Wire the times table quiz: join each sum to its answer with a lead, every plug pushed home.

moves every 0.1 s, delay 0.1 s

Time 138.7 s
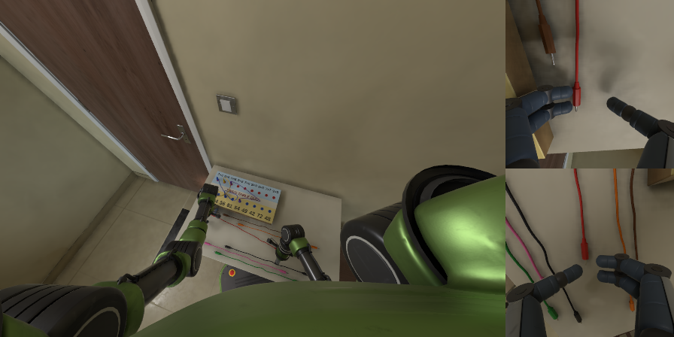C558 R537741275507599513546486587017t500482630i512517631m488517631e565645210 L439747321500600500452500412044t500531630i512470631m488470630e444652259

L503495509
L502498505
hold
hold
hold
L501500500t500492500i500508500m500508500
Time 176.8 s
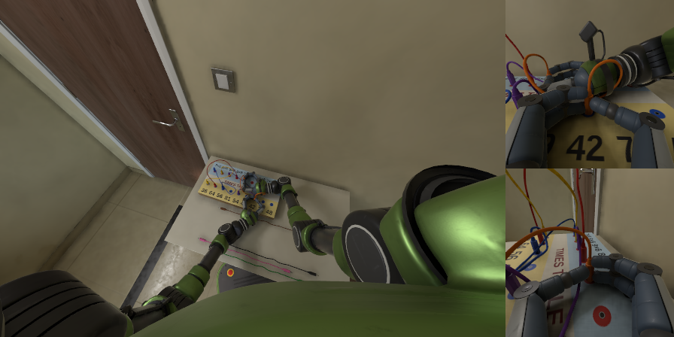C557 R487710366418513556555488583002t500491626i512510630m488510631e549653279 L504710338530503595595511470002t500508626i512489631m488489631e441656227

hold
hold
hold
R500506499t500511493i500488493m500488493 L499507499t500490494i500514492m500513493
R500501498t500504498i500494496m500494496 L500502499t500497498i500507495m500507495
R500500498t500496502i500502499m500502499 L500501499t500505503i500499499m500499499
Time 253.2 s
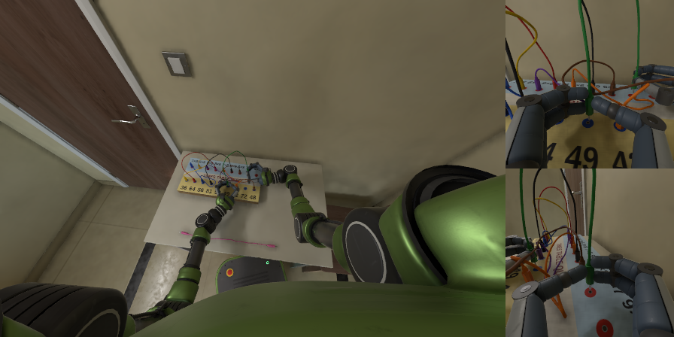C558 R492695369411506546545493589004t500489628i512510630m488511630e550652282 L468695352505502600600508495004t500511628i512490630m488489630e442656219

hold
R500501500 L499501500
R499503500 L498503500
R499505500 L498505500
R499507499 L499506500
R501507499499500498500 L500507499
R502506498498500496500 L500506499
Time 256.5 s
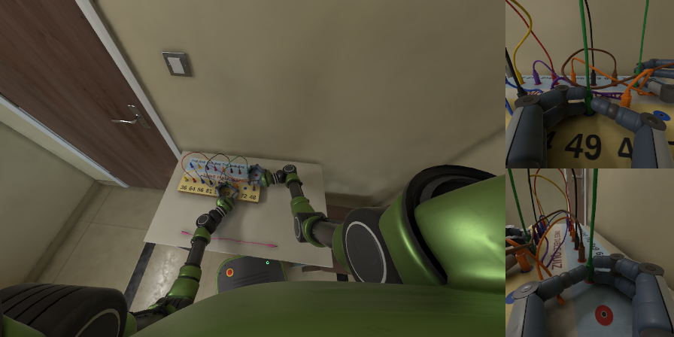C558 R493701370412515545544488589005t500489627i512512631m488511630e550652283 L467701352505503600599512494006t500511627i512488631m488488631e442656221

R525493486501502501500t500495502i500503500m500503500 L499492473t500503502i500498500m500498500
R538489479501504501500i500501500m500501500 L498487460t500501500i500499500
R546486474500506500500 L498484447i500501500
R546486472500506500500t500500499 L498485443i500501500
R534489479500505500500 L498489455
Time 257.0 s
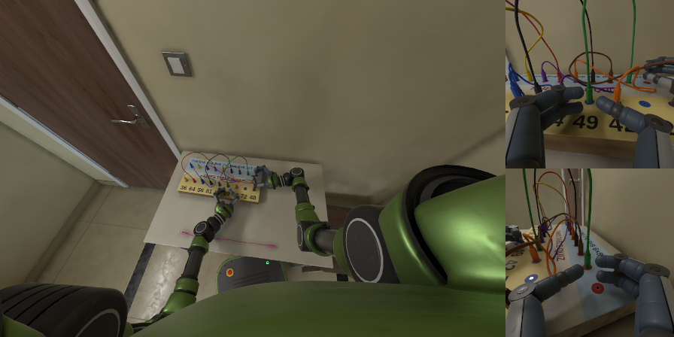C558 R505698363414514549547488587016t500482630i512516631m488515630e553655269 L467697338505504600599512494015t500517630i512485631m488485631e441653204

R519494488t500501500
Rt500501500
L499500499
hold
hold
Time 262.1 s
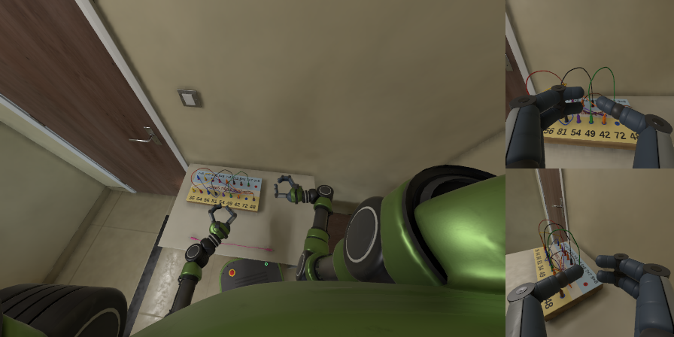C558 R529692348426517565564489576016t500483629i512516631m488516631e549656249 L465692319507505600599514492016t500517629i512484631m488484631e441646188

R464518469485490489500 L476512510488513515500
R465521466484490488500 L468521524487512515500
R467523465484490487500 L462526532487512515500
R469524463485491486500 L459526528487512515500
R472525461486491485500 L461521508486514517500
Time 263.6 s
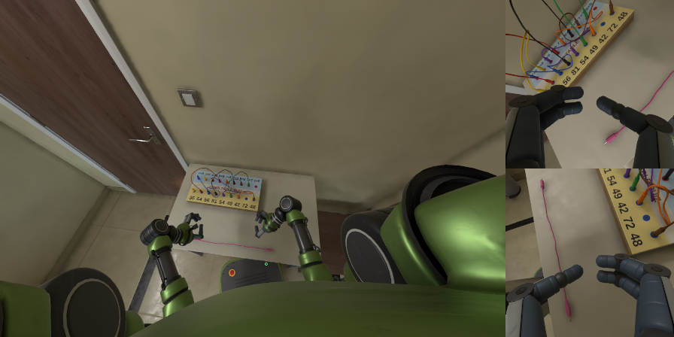C558 R505720301448584514533504594016t500483629i512516631m488516631e556653228 L434713303532573561545545423017t500517630i512484631m488484631e455653212

R517520459498492477500 L472531483483518521500
R521520461500492476500 L472532485483518521500
R525520464502493476500 L473533486483518521500
R528521468504493476500 L476534487483518521500
R529523473506493478500 L478535489483518521500
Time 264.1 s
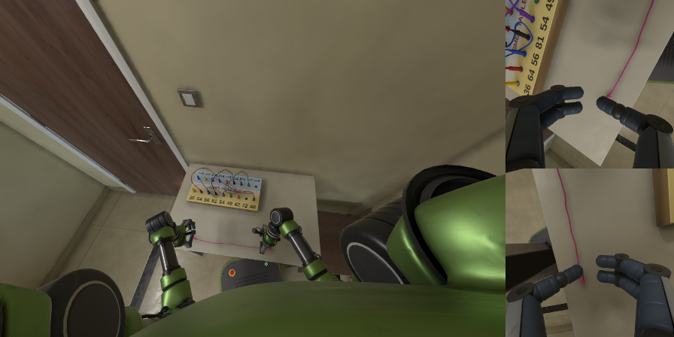C558 R512729285477597508523498597016t500483629i512516631m488516631e566650224 L423726296520592535512533406017t500517630i512484631m488484631e450655218

R526527479506494482500 L483535491486515518500
R520528486505496487500 L488532494489512514500
R513522492503498492500 L493523496
hold
L499504498499501502500
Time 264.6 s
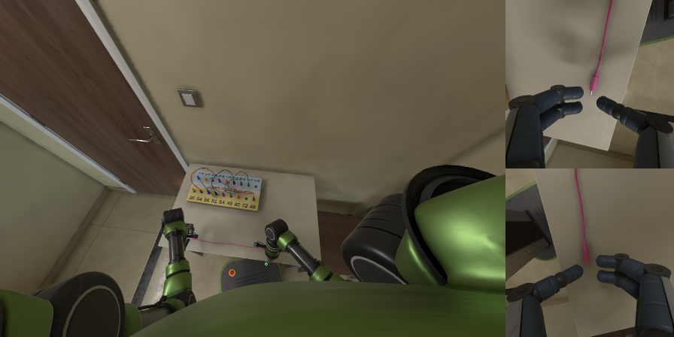C558 R522739277500599513514487598016t500483629i512516631m488516631e574649225 L415739292503599515487515402017t500517630i512484631m488484631e445656224

hold
hold
L500500500500500500500
hold
L500500500
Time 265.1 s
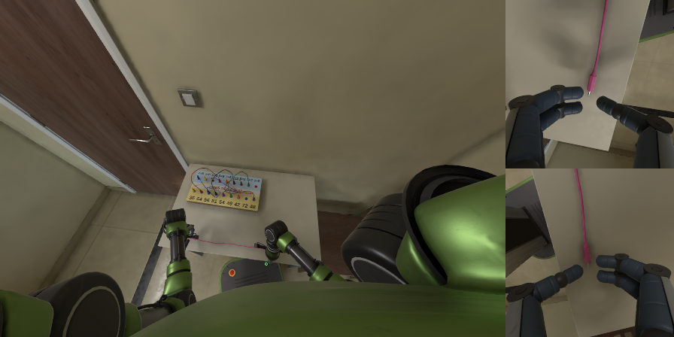C558 R523740277502599514514486598016t500483629i512516631m488516631e575649225 L415741292502599514486514402017t500517630i512484631m488484631e445656225

hold
hold
R500500500 L501500500
hold
hold
R500500500
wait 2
R496509501494500501500 L506508500494505501500
R493517502489500501500 L511516500489509502500
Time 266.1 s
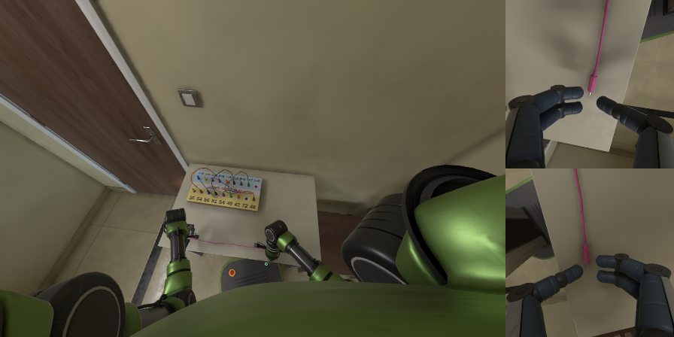C558 R523740277502599514514486598016t500483629i512516631m488516631e574649225 L415741292502599514486514402017t500517630i512484631m488484631e445656225

R491522503487500502500 L513520500487510502500
R493521503490500501500 L510520500490508502500
R496517501 L505517499494504501500
R499514500 L502514499
R500510499 L501510498
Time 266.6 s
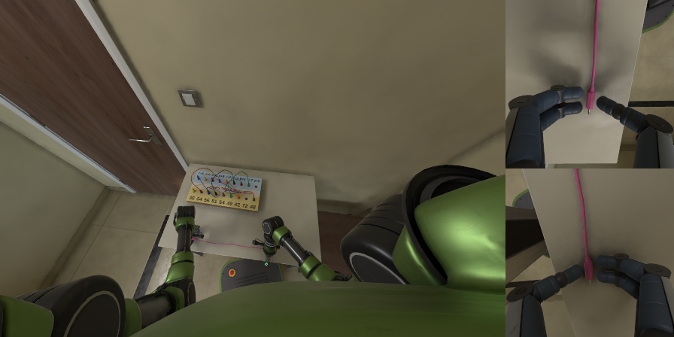C558 R520748277500600500514500599016t500483629i512516631m488516631e567652231 L419748291500600500476500403017t500517630i512484631m488484631e443656232

R501507498 L501507499
hold
R500503499
hold
Rt500498502
hold
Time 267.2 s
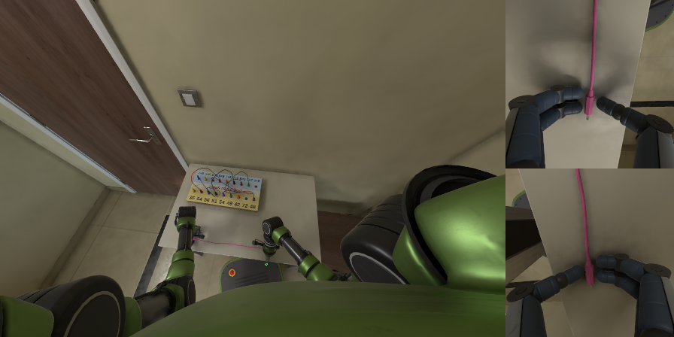C558 R520750277500600500514500599015t500484628i512516631m488516630e565653233 L419750292500600500476499403016t500517629i512484631m488484631e442656234

R501502500500500500500t500497502
Rt500497503 Lt500501502
hold
Rt500496503
Rt500503502i500495500m500495500 Lt500496501i500505500m500505500
Rt500503501
Rt500504501i500495500m500495500 Lt500495501i500505500m500505500
Rt500504501i500495500m500495500 Lt500496501i500505500m500506500
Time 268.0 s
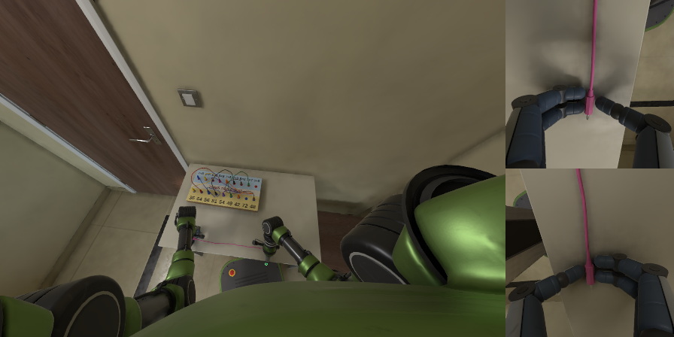C558 R520750277500600500514500599010t500486629i512513631m488513631e565653233 L419750292500600499476499403011t500515629i512487631m488487631e442656234

Rt500499501i500495500m500500499 Lt500501501i500505500m500501500
Rt500501500i500499499m500499499 Lt500499499i500501499m500502498
Rt500505498i500496498m500495498 Lt500495497i500503497m500504497
Rt500508496i500494496m500492497 Lt500491495i500505496m500507496
R500500500t500509495i500493496m500492496 L500499500t500491495i500506496
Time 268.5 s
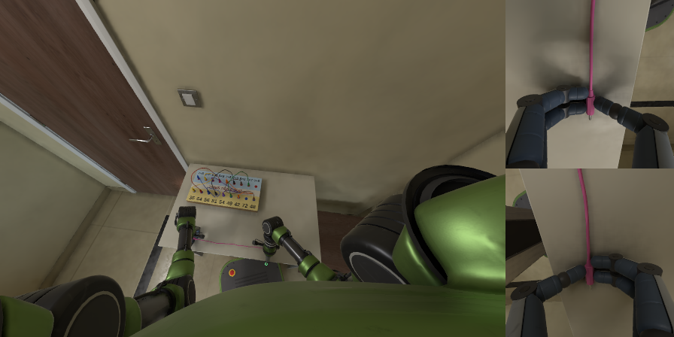C558 R520750277500600500514500599005t500488628i512510630m488511630e565653233 L419750292500600500476500403006t500513628i512490630m488490630e442656234

R500496500 L501496500
R498491500t500508496 L502490499i500506497
R497484500 L504484498m500507496
R496484500 L504483498
R497488500 L503488498
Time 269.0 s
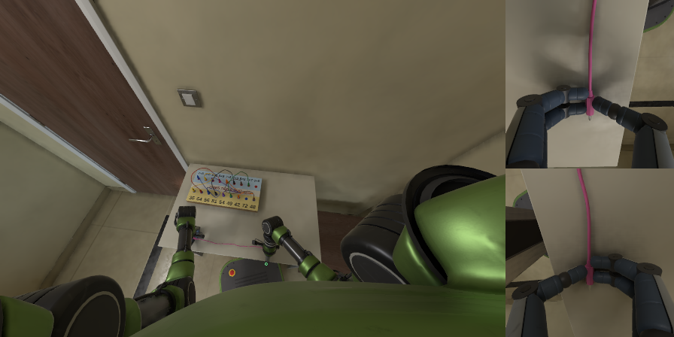C558 R520748277500600500514500599004t500488628i512509630m488510630e566653232 L420748291500600500476500403004t500512628i512490630m488490630e442656232

hold
hold
hold
hold
R500490504501501503500 L502493501506498498500
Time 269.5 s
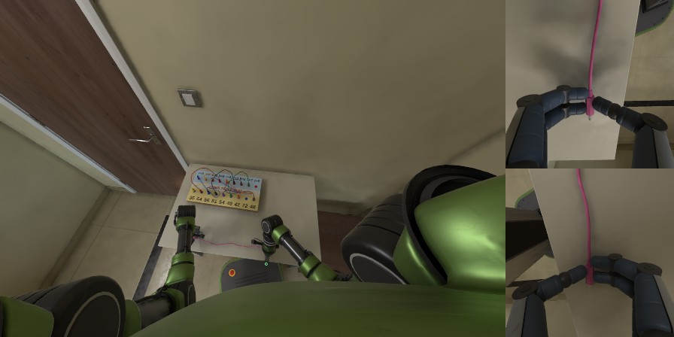C558 R519745278500600500514500599004t500488628i512509630m488510630e567652232 L420745291500600500476500403004t500512628i512490630m488490630e443656231

R501481509503502507500 L505486501513496495500
R501473516506504512500 L508481502520492489500
R501471522508505516500 L511479503524488484500
R501472528509505518500 L514480505526485481500
R500473533509505519500 L516481508527484480500
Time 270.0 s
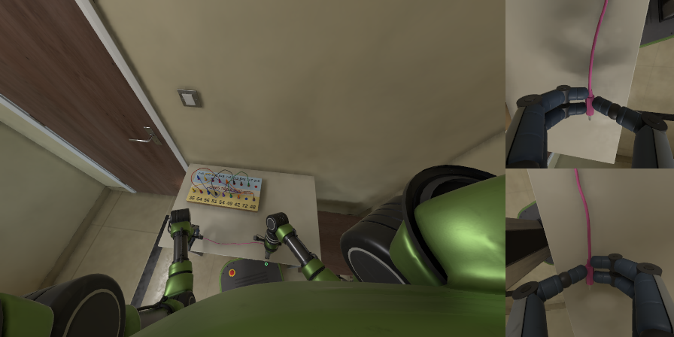C558 R519738282489599505517497598004t500488628i512509630m488510630e566651226 L423740292509598517484518403004t500512628i512490630m488490630e446656222

R500475537509505519500 L519482511527484480500
R499477539509505518500 L520482514527485480500
R499481544509504516500 L519484520527485480500
R499485548508504515500 L516486527526485479500
R500486549508504515500 L516488531526485479500
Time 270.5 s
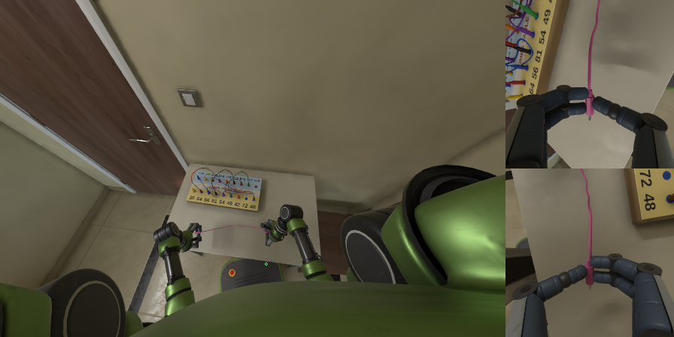C558 R518728297465592518526491596004t500488628i512509630m488510630e556651223 L430733298527579555514553416004t500512628i512490630m488490630e454654211

R500484545508505516500 L517488534525486479500
R500479538508505517500 L521488534525487479500
R500475532509505519500 L525487533524487479500
R499475532510505519500 L531485530523488478500
R499477535510505519500 L537482527522490478500
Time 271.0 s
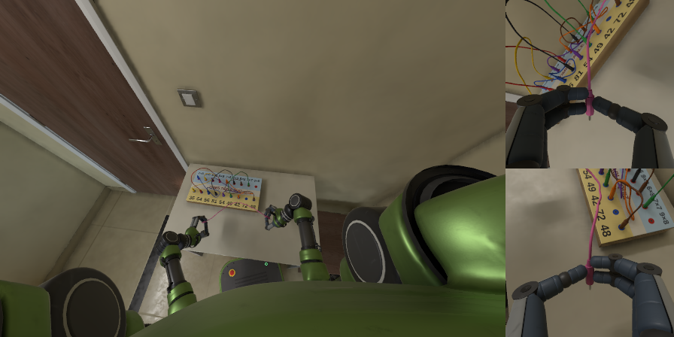C558 R517721315447579531534487593004t500488628i512509630m488510630e550653230 L438727312532546583546568444004t500512628i512490630m488490630e456653211

R499480538509505519500 L545479521520492478500
R499481541509505518500 L551476513519493478500
R499482542508505518500 L556473503516494478500
R499483542509505518500 L557471497514495478500
R499483542509505519500 L556471502512495477500
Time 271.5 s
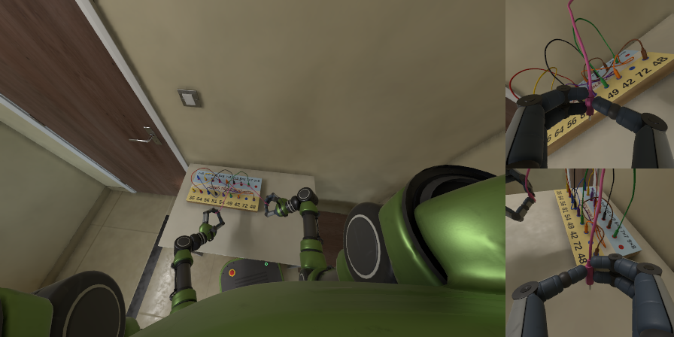C558 R516712330432558544544485589004t500488628i512509630m488510630e548655239 L456718321529512595572562470004t500512628i512490630m488490630e452653206

R499484541509506519500 L553473513509495476500
R498484540509506519500 L551477522505493476500
R498486539509506519500 L549479527501492475500
R498487538510505520500 L546481526497491475500
R499488535510505520500 L542482523493490476500
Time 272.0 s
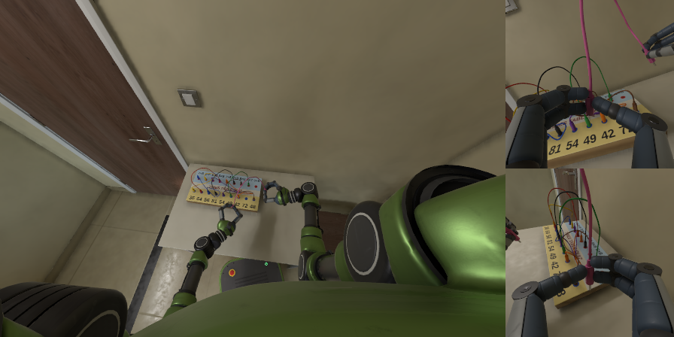C558 R516705348423533555554488583004t500488628i512509630m488510630e550656252 L476707327520493598591538484004t500512628i512490630m488490630e439653206

R499489529509505519500 L535485518490490479500
R499492522507505515500 L527489512490491483500
R499495513505503510500 L516493506493494489500
R500497506 L508497502496498494500
hold
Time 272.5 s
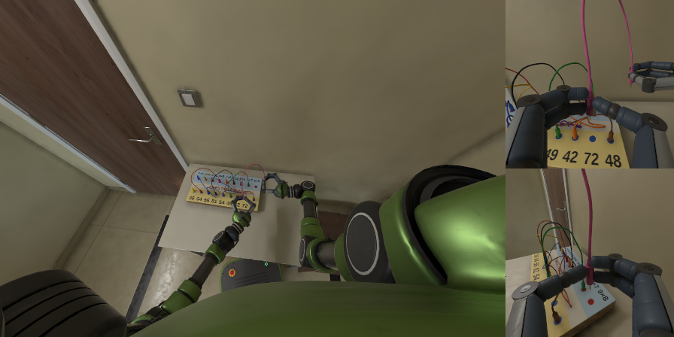C558 R515701359422507562562492578004t500488628i512509630m488510630e553656263 L489701334506500600599511494004t500512628i512490630m488490630e434654214

hold
hold
hold
hold
R500501499 L500501499
R499506499e500507500 L500507499e500507500
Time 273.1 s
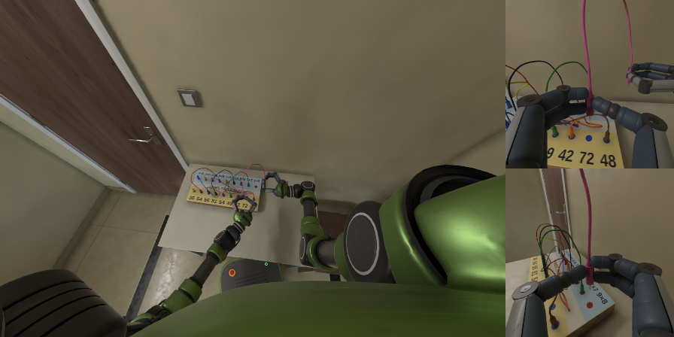C558 R515701360422506563562492578004t500488628i512509630m488510630e553656264 L490701334506502600599508494004t500512628i512490630m488490630e434654214

R499515499e500515500 L500515499e500515500
R499524499e500523500 L499524499e500523501
R500531499e501526503 L499531499e501527502
R500532499e501527503 L500532499e501528503
R500530499e500527502 L500530499e500528502
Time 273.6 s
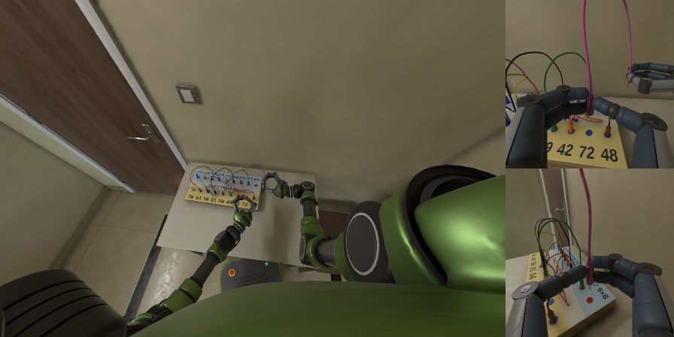C558 R515702360422506563562492578004t500488628i512509630m488510630e553656265 L490702334506502600599508494004t500512628i512490630m488490630e434655215

R500527499e500528499 L500527499e500528500
R500526498e500528499 L500527498e499528499
R500526498e500528499 L500526498e499528500
R500527499e500528500 L500527499e500528500
R500526499e500528499 L500526499e499528500
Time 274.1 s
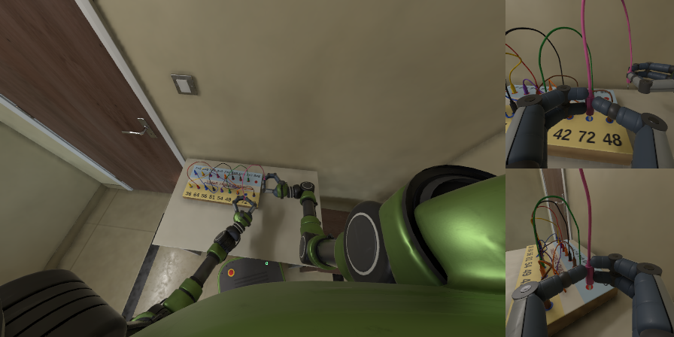C558 R515702360422506562562492578004t500488628i512509630m488510630e553657265 L490703334506502600599508494004t500512628i512490630m488490630e434656215

R500522499e499529497 L500522499e498528498
R500514499e499522496 L500514499e498521497
hold
hold
hold
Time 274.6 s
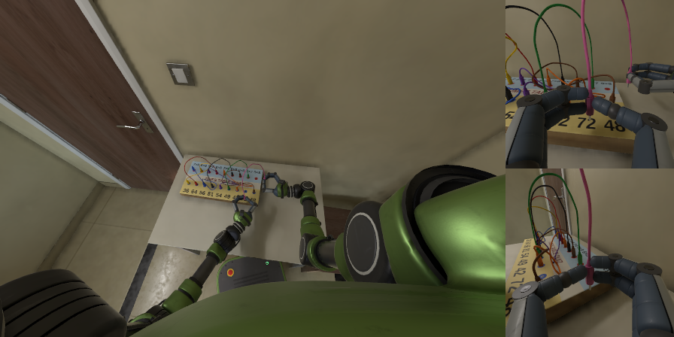C558 R515700360422506562562492578004t500488628i512509630m488510630e553656264 L490701334506502600599508494004t500512628i512490630m488490630e434654214

hold
hold
hold
hold
R487501509 L501502515500499500500
R476503518 L502504530
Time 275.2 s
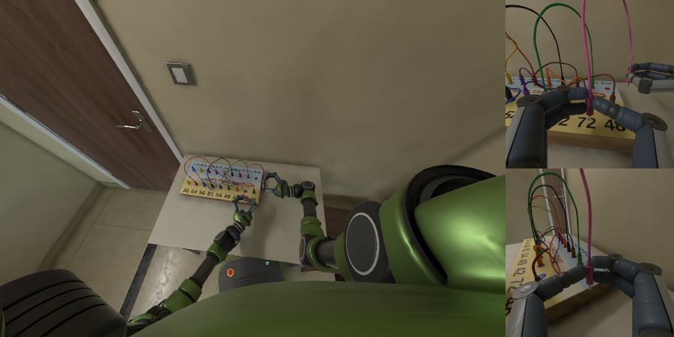C558 R515701360422506563562492578004t500488628i512509630m488510630e553656264 L490701334506502600599508494004t500512628i512490630m488490630e434654214

R468506524 L502506540
R470508523499501500500 L502508538
R478507517 L501508528
R486505509 L501506516
R493502503 L500503506
